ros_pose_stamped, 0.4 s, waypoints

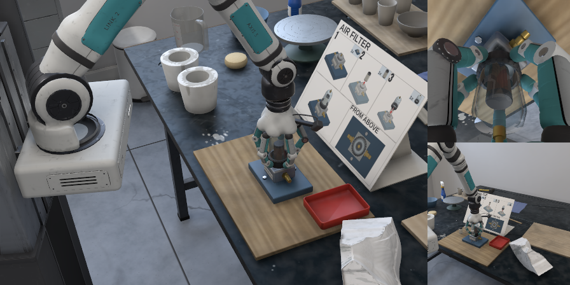R 515 161 892, 0 0 -100, -99 -11 0, 54, tips 0 -35 146, 33 -10 147, 21 28 147, -20 29 147, -34 -11 147. Camera 385 -1021 1825, -2 80 -59, 100 -3 -8
pose: {position: {x: 0.5147, y: 0.1609, z: 0.8922}, orientation: {x: 0.745, y: -0.667, z: -0.001, w: 0.002}}
gripper: {position: 0.0542}
thumb: {thumb_x: 0.0000, thumb_y: -0.0351, thumb_z: 0.1464}
index: {index_x: 0.0333, index_y: -0.0101, index_z: 0.1471}
middle: {middle_x: 0.0208, middle_y: 0.0282, middle_z: 0.1467}
ring: {ring_x: -0.0196, ring_y: 0.0293, ring_z: 0.1470}
little: {little_x: -0.0335, little_y: -0.0108, little_z: 0.1469}

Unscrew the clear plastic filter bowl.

pose: {position: {x: 0.5148, y: 0.1620, z: 0.8920}, orientation: {x: 0.661, y: -0.750, z: -0.002, w: 0.002}}
gripper: {position: 0.0641}
thumb: {thumb_x: 0.0000, thumb_y: -0.0403, thumb_z: 0.1463}
index: {index_x: 0.0394, index_y: -0.0129, index_z: 0.1457}
middle: {middle_x: 0.0237, middle_y: 0.0333, middle_z: 0.1459}
ring: {ring_x: -0.0241, ring_y: 0.0338, ring_z: 0.1461}
little: {little_x: -0.0386, little_y: -0.0128, little_z: 0.1465}
